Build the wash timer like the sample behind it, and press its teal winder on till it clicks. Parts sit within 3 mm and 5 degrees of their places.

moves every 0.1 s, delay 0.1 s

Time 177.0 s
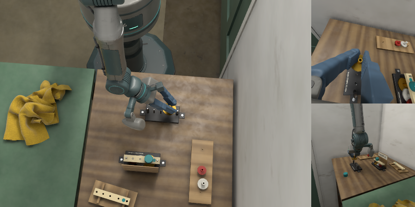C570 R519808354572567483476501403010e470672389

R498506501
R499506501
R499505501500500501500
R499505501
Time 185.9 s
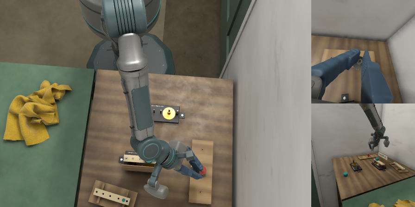C570 R537800296568569476467499406010e482692381

R466486542501498500500
R468490545
R471495548501498500500
R474498550
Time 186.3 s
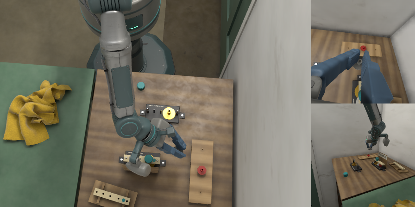C570 R524794314568570477468499405010e474676387

R477502551501498500500
R479505552
R483510553
R487515552500498500500
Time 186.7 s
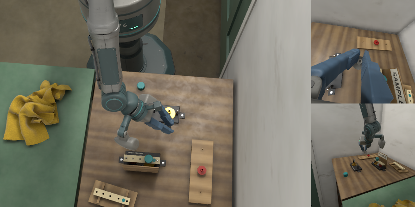C570 R514795335568570478469500405010e469666393

R492523547
R495529540
R498530527
R499525515
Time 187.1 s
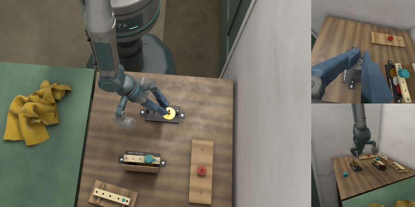C570 R512804353569570478471499404010e466667393

R499515506
hold
hold
hold
R499501501
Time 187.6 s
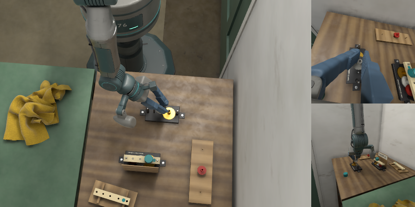C570 R512810355568570479471500404010e466672389

R500502500
R500503500
R499505500
R499506501
